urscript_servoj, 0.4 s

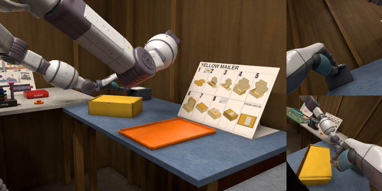R joints 63 18 -24 66 79 -95 -58, 772 -99 179, -18 19 -97, 10 98 17, 0, tips 20 56 151, 32 62 154, 6 62 153. L joints 72 27 -87 51 67 32 14, 966 104 86, 68 -50 -53, -52 18 -83, 0, tips 21 -48 153, 30 -65 155, 6 -69 155. Torso joints 529. Base. Camera -427 -907 362, 83 53 -19, 54 -84 0
servoj([1.0993, 0.3110, -0.4239, 1.1574, 1.3724, -1.6576, -1.0043]) # right
rq_move(255) # right
set_thumb([0.020, 0.056, 0.151]) # right
set_index([0.032, 0.062, 0.154]) # right
set_middle([0.006, 0.062, 0.153]) # right
servoj([1.2594, 0.4717, -1.5156, 0.8841, 1.1608, 0.5658, 0.2490]) # left
rq_move(255) # left
set_thumb([0.021, -0.048, 0.153]) # left
set_index([0.030, -0.065, 0.155]) # left
set_middle([0.006, -0.069, 0.155]) # left
set_torso([0.529])
set_base([0.000, 0.000, 0.0000])

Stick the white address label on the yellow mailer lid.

servoj([1.0989, 0.3117, -0.4235, 1.1624, 1.3723, -1.6581, -1.0013]) # right
set_thumb([0.026, 0.084, 0.137]) # right
set_index([0.028, 0.041, 0.144]) # right
set_middle([0.007, 0.053, 0.148]) # right
servoj([1.2602, 0.5621, -1.4517, 1.0687, 1.2683, 0.4750, 0.0957]) # left
set_thumb([0.023, -0.062, 0.149]) # left
set_index([0.029, -0.055, 0.151]) # left
set_middle([0.006, -0.065, 0.153]) # left
